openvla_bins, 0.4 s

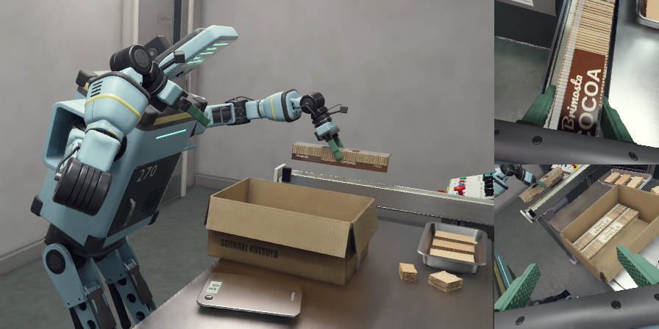R -135 -124 1430, 59 48 65, 56 34 -76, 110. L 331 -37 2053, 49 87 -3, -37 18 -91, 58. Camera 575, 6 -97 -22

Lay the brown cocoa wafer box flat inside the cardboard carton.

128 128 128 128 128 128 255 109 101 66 128 128 128 130
